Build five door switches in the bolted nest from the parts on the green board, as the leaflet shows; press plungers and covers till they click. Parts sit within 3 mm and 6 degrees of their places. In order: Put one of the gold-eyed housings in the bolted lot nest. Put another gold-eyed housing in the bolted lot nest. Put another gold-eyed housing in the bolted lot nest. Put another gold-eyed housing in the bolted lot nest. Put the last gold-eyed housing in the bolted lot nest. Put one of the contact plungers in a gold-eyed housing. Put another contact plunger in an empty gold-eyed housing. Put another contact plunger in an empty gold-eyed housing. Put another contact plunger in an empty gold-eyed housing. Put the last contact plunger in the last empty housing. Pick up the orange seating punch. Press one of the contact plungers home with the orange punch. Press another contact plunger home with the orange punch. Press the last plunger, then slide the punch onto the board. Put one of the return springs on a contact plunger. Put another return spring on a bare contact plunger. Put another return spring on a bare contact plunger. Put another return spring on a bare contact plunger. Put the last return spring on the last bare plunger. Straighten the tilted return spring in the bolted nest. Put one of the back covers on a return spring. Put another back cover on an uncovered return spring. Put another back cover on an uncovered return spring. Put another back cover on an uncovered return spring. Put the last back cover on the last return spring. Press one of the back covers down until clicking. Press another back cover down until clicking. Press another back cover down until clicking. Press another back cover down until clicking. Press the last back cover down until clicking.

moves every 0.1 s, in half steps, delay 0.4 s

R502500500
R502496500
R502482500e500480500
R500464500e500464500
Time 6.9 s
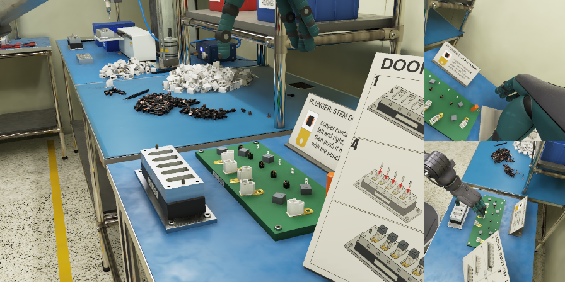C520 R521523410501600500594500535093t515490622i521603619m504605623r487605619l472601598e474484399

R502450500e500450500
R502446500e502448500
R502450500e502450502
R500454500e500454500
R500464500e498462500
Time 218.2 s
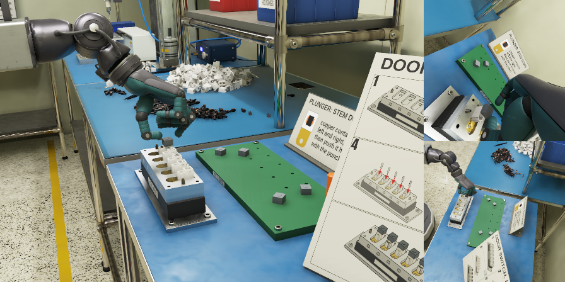C520 R483570450512593466595500532008t517529604i518567605m506535585r492531577l482532569e429524447

R559542558502468500500
R555542553502470500500
R548540545502476500500
R535534533502482498500
R520526520502490498500
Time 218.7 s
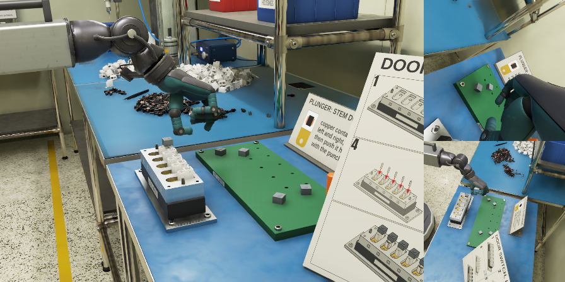C520 R498574465518594470585500553011t518527604i518569605m506536587r491531578l482532570e444526453

hold
R502502500502498500500
hold
R502500500
R500504498500498500500
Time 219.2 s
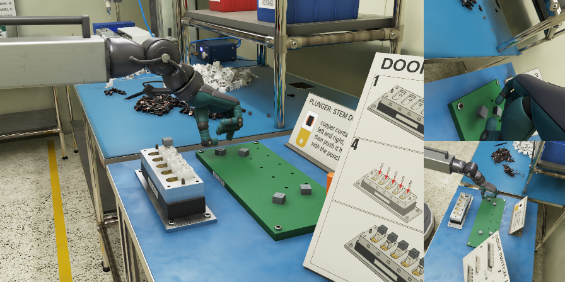C520 R508583475524594474573500568011t518527604i518569605m506536587r491531578l482532570e455534458

R498512496500494500500
R496516496500490500500
R498518496500492500500
R498518496500494500500
R500516498
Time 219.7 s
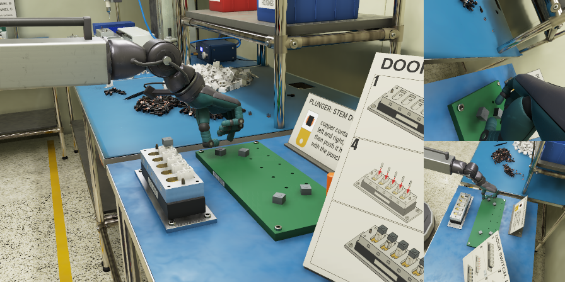C520 R508584476524594475572500569011t518527604i518569605m506536587r491531578l482532570e456535458

R502510500
R502506500
hold
R500502498t500503500i500497500
Rt500505500i500495500
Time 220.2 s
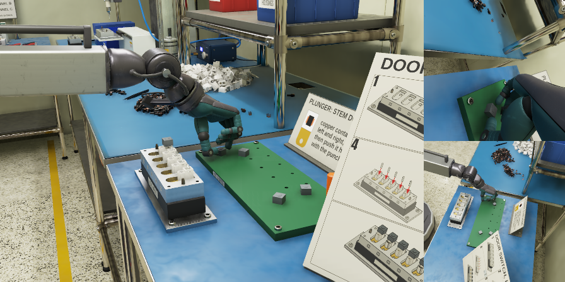C520 R508588475526594477568500573011t518527604i518569605m506536587r491531578l482532570e456538456

hold
Ri501495499
Ri501495499
Rt500501500
Rt500498500i500499500
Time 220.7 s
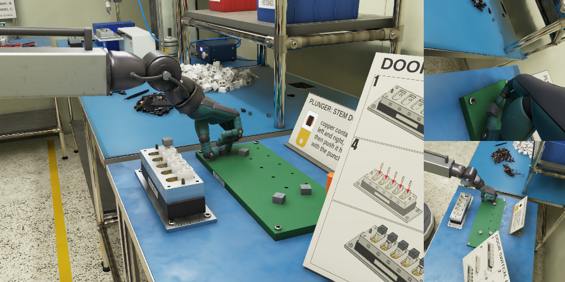C520 R508589475526594477568500573007t518529604i518566605m506536587r491531578l482532570e456539456

Rt500501498i500498498m500499497r500500497l501500498
R502498500m500498496r500499496l501499496
R502492500t500504499i500497499m500498496r500499496
R497482494500502500500m500498496r500499496l501499496
R488466483500506500500m500498496r500499496l501499496
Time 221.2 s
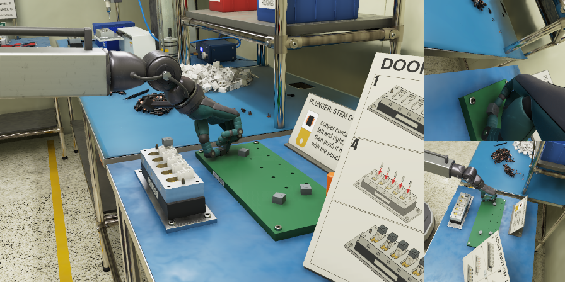C520 R508589475526594477568500573003t517531604i519561605m506536587r491531578l482532570e456539456

R477456466500512500500i501496498m500499496r500499496
R467450451500522500500m500499496r500499496l501500498
R461450442500528500500
R460452440500532500500m500500497r500500497
R460456440500534500500
